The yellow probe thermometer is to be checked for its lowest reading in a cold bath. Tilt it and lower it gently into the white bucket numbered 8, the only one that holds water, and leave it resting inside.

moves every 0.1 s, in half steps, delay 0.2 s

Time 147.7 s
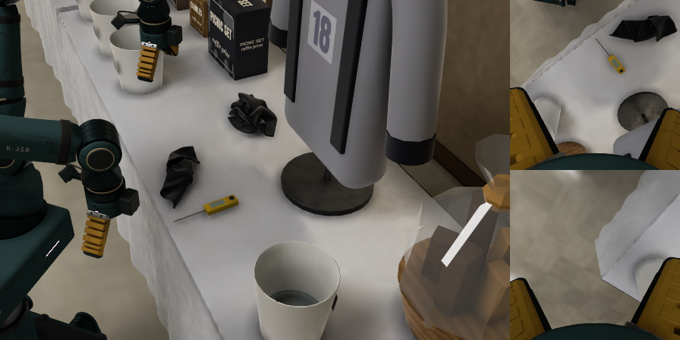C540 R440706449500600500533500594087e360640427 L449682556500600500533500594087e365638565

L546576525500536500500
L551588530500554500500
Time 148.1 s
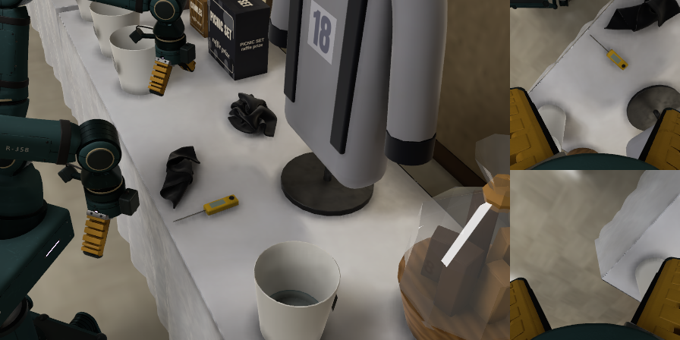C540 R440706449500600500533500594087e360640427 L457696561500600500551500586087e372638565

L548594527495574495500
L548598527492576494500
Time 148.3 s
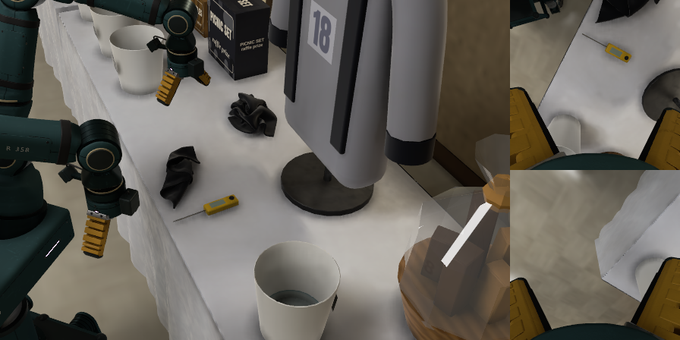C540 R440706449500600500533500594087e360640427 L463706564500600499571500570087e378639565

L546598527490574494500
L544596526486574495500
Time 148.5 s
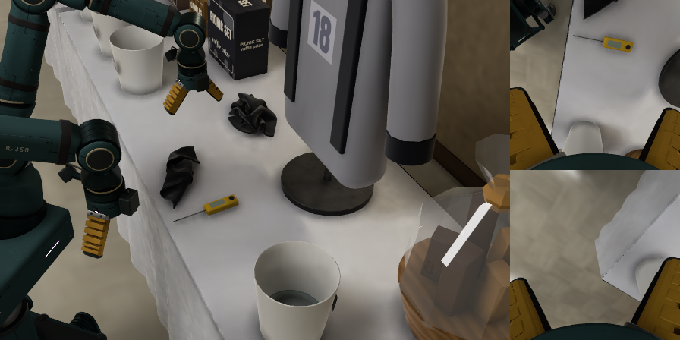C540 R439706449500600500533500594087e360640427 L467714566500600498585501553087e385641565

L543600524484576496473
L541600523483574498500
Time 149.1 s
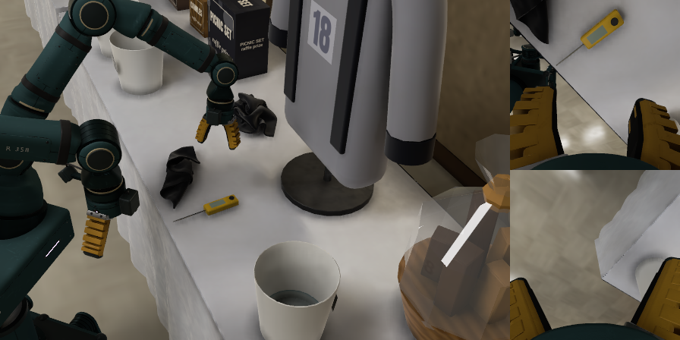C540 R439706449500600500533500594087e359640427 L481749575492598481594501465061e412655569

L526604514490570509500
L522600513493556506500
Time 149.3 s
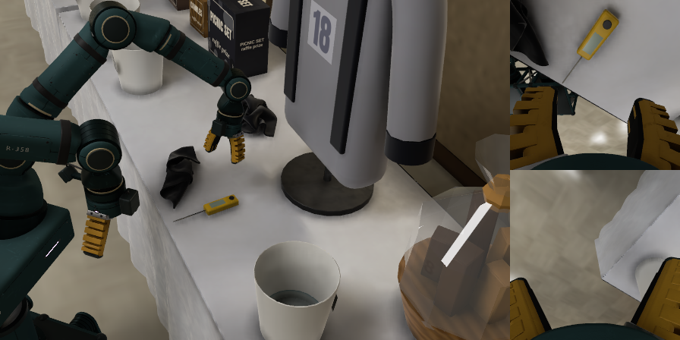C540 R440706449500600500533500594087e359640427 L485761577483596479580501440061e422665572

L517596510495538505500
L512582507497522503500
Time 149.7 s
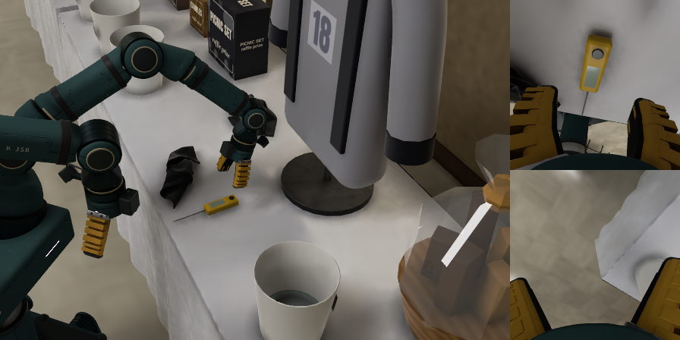C540 R440706449500600500533500594087e360640427 L489780579471594482554500416061e435685575

L502516500502500500500
L500502500
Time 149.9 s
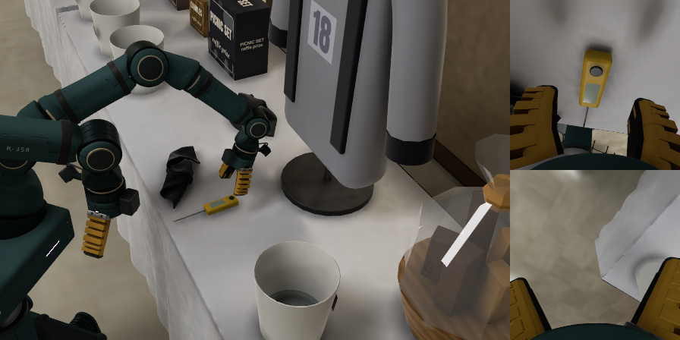C540 R440706449500600500533500594087e360640427 L490789580470594482551500414061e438691576

hold
hold
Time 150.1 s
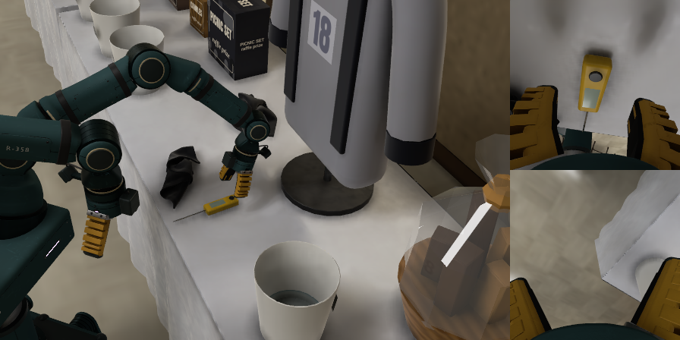C540 R440706449500600500533500594087e360640427 L490789580470594483551500414061e439693575

L493506496
L481516490
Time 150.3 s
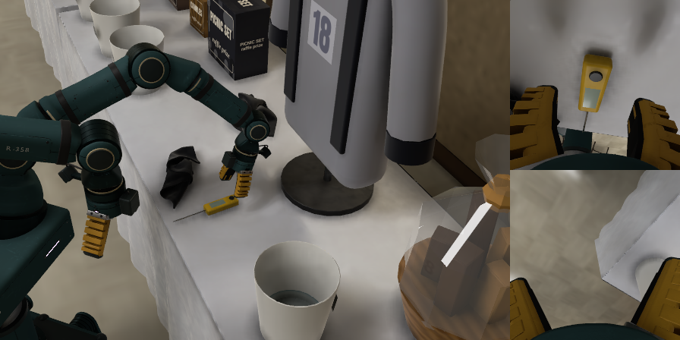C540 R440706449500600500533500594087e360640427 L490789580470594483551500414061e438692575

L472526487
L472534487
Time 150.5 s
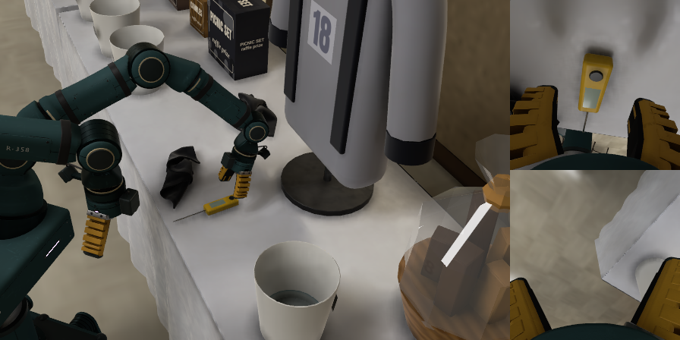C540 R440706449500600500533500594087e360640427 L489790579470594483551500414061e438692575

L476536488
L482532492
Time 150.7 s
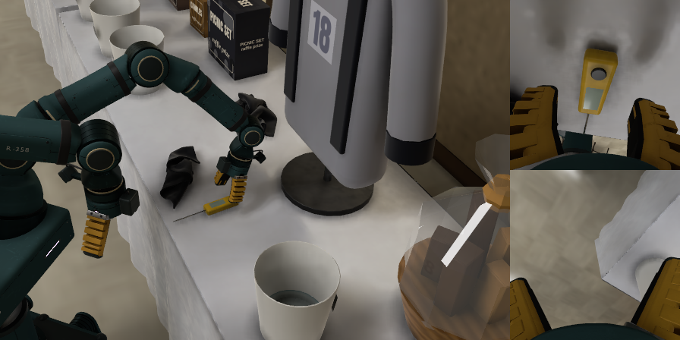C540 R440706449500600500533500594087e360640427 L487793578470594483551500414061e438692576

L486526493
L493520496
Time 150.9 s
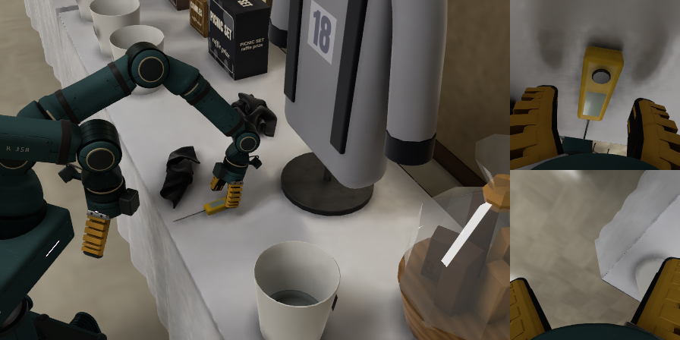C540 R440706449500600500533500594087e360640427 L483798576470594483551500414061e438692576

L497512497
L498504500500500498500
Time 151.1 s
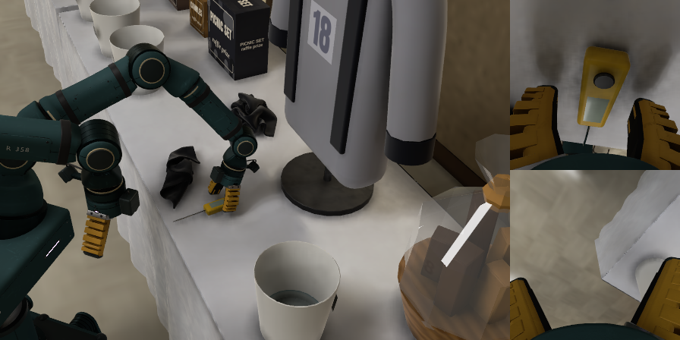C540 R440706449500600500533500594087e360640427 L482800576470594483551500414061e438693576

L500500500
L500500500500500500460
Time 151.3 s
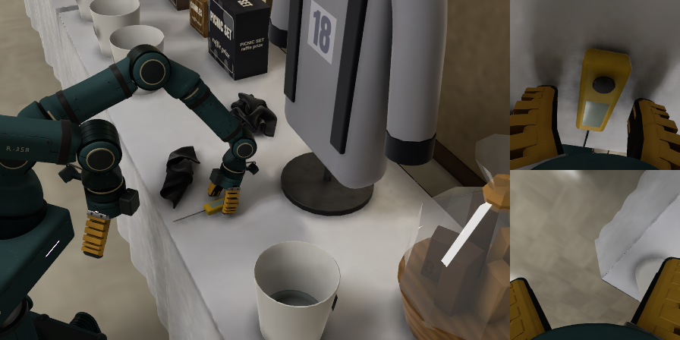C540 R440706449500600500533500594087e360640427 L482801575470594483551500414061e439694576

L500500500500500500460
L500500500500500500460
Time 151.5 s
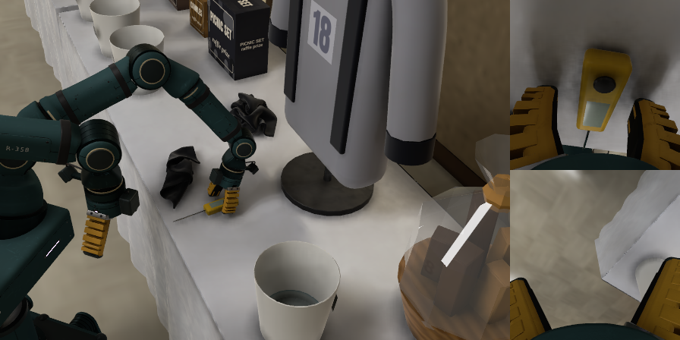C540 R439706449500600500533500594087e360640427 L482801576471594483551500414061e438694576

hold
L500500500500500500464
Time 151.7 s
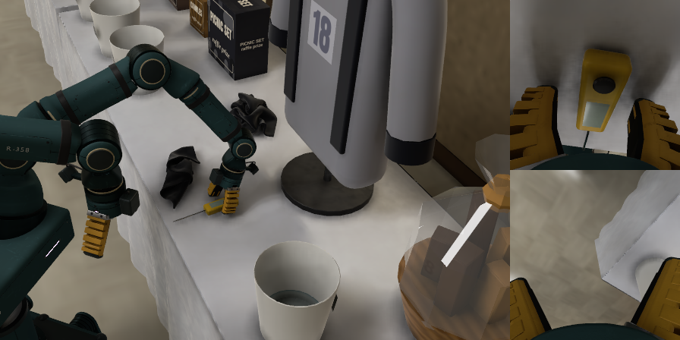C540 R440706449500600500533500594087e360640427 L482801576471594483550500414061e438694576

hold
hold
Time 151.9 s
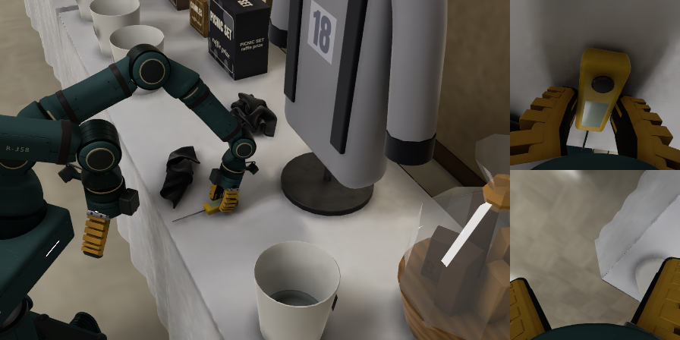C540 R439706449500600500533500594087e360640427 L482801576471594483551500414033e438694576

hold
L501482496500500500492
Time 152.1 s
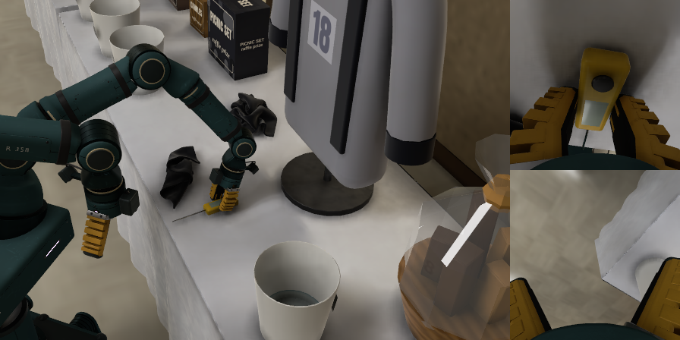C540 R439706449500600500533500594087e360640427 L482801576471594483551500414031e438694576

L502456493
L507428486
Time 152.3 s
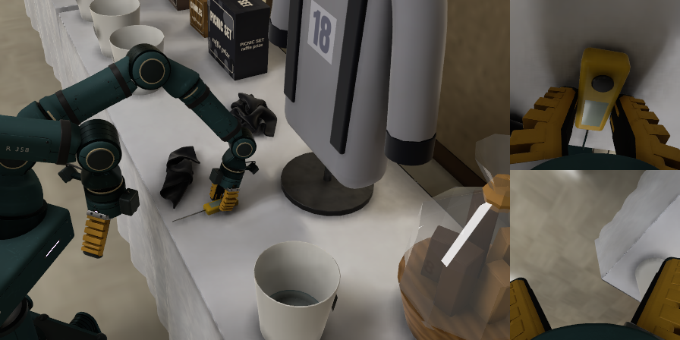C540 R440706449500600500533500594087e360640427 L482801576471594483551500414031e438694576

L512410481
L516400473499502502500
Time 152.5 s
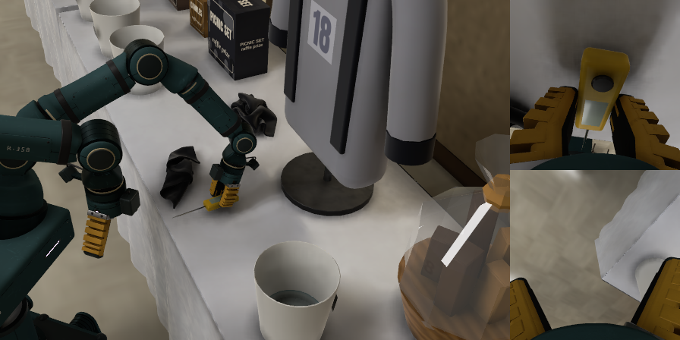C540 R440706449500600500533500594087e360640427 L482795575471594483551500414031e437690576

L518398466
L521398460500504500500
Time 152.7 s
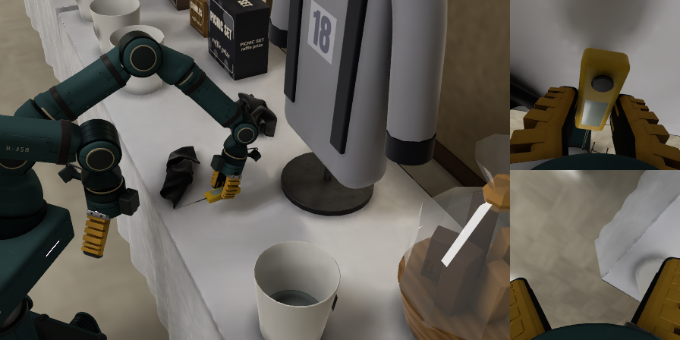C540 R440706449500600500533500594087e360640427 L484784572471594483550500414031e435684575

L522402455500506500500
L526408450500508502500
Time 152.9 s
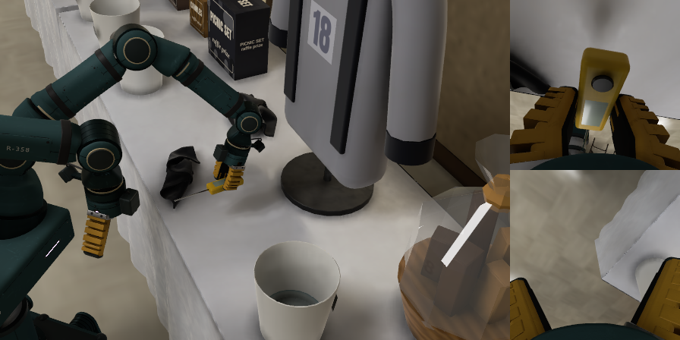C540 R440706449500600500533500594087e360640427 L485776569471594483550500413031e433678572

L531412445500508500500
L534418438501506498500
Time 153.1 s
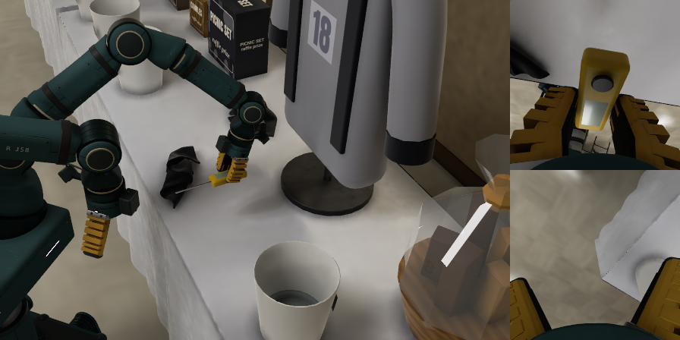C540 R439706449500600500533500594087e360640427 L488762563471594484547500412031e431673570

L537422433502506493500
L539430428507508486500
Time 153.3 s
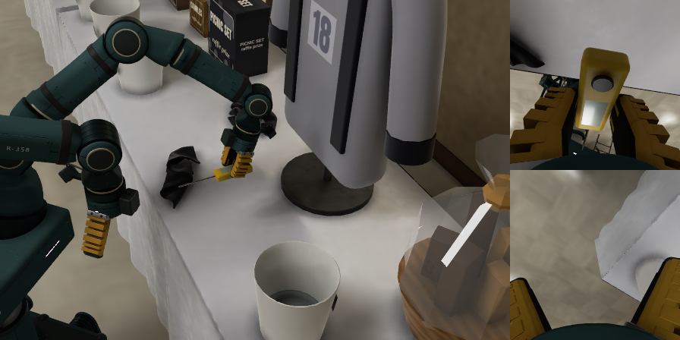C540 R440706449500600500533500594087e360640427 L491755558470594485545500411031e430671566

L544436423509508479500
L545444418512506474500
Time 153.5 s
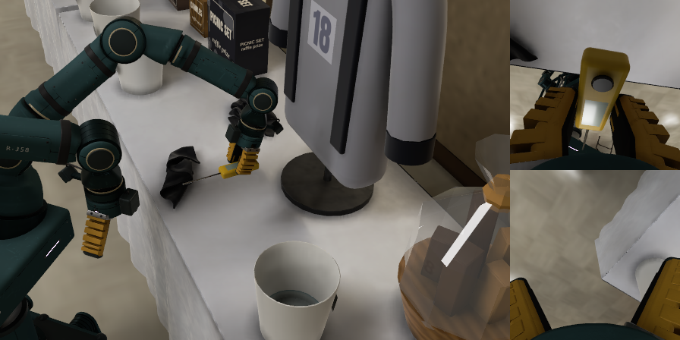C540 R439706449500600500533500594087e360640427 L495746551472595486543500410031e430669563

L545450416512506472500
L548454411511508470500
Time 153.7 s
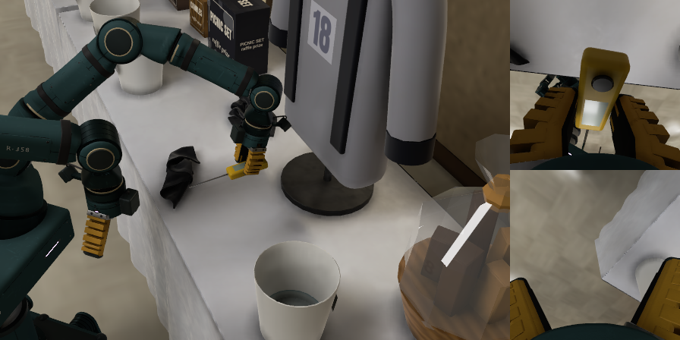C540 R440706449500600500533500594087e360640427 L501738540481598492540500408031e430666558

L551462409511508470500
L550470407511506470500
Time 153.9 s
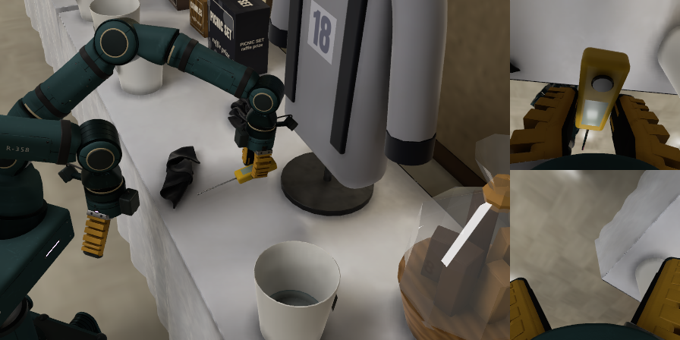C540 R440706449500600500533500594087e360640427 L505734533489599495538500408031e430664553

L550476407511506470500
L551480409511508470500
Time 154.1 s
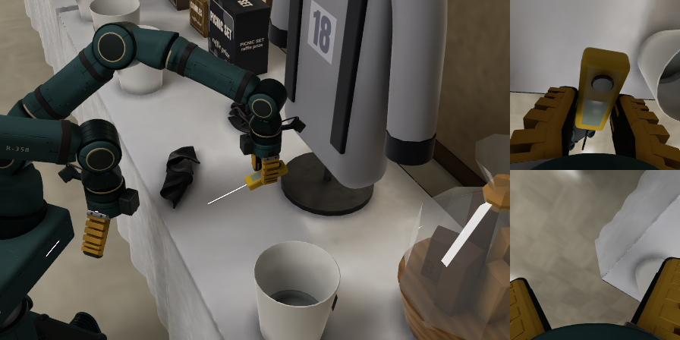C540 R440706449500600500533500594087e360640427 L510729523500600500535500406031e431664547

L554486404511508468500
L554494404509506469500
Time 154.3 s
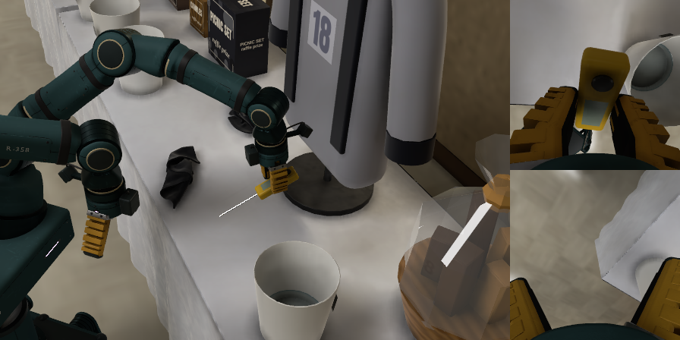C540 R440706449500600500533500594087e360640427 L517726510514599505532500405031e432665540

L554498404507506471500
L550502411506506476500
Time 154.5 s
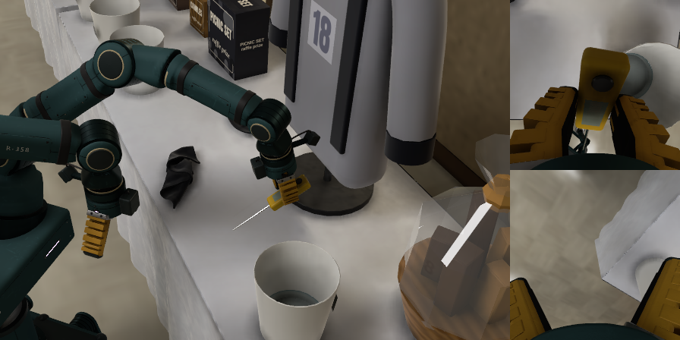C540 R440706449500600500533500594087e360640427 L523724500525596508530500405031e434667533

L544506421506504482500
L537508435503502489500
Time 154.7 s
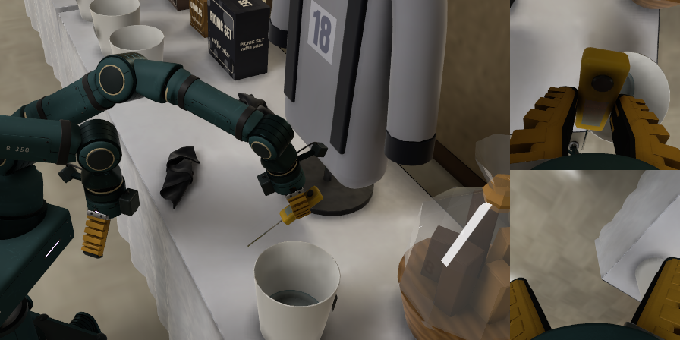C540 R440706449500600500533500594087e360640427 L527724492533594509528500404031e436670525

L527508454
L514504476
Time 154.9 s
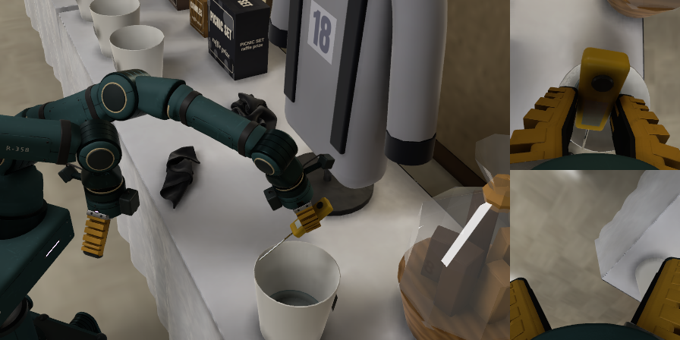C540 R440706449500600500533500594087e360640427 L532724483539591511527500404031e438676517

hold
hold
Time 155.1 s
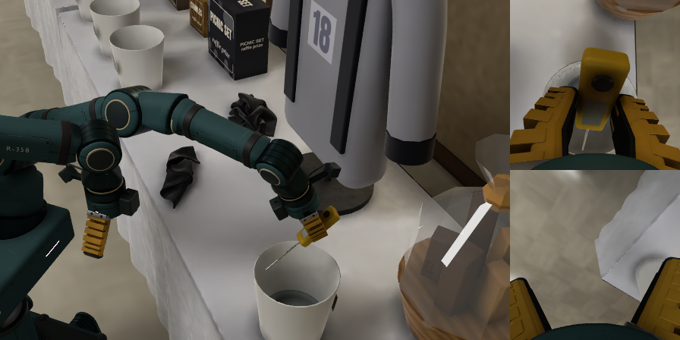C540 R440706449500600500533500594087e360640427 L536726476541591511526500404031e441682512

hold
hold
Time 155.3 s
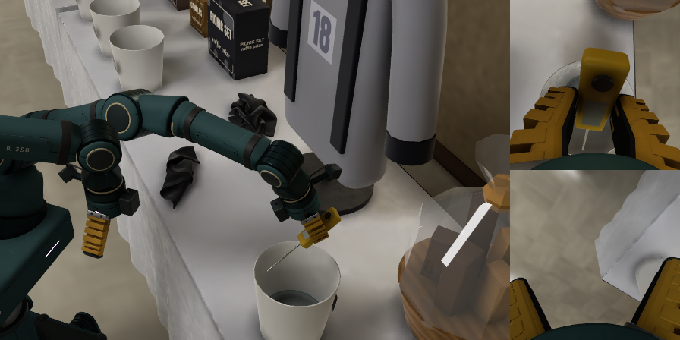C540 R439706449500600500533500594087e360640427 L536725476541591511526500404031e441683510

hold
hold
L500500502
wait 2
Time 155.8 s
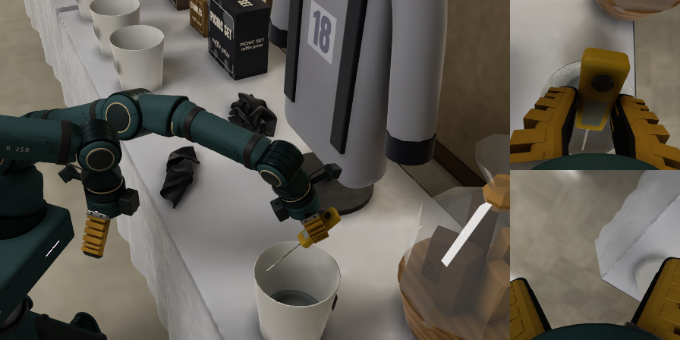C540 R440706449500600500533500594087e360640427 L536725476541591511526500404031e441683511

hold
L500520498
L500542498
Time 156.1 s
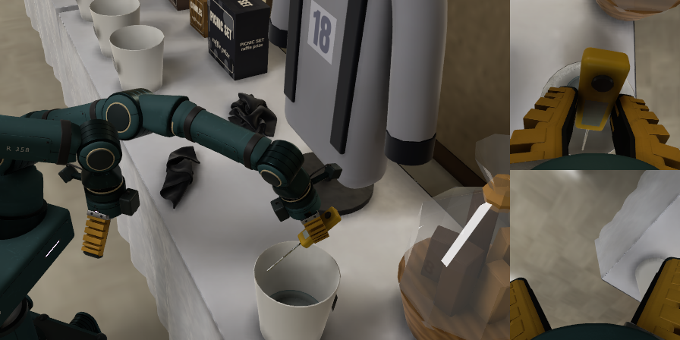C540 R440706449500600500533500594087e360640427 L536726477541591511526500404031e441683511

L500566498
L500578498
